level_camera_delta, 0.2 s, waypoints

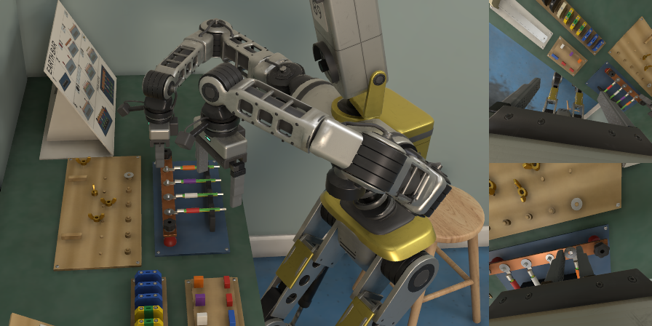R -163 1072 1501, -1 100 0, -11 0 99, 23. L -12 840 1108, 0 100 0, -54 0 84, 110. Base. Camera 1152, 2 58 81, 100 -4 0

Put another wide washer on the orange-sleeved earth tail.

R516510506499500499477 L499500501500500500500 B500500500
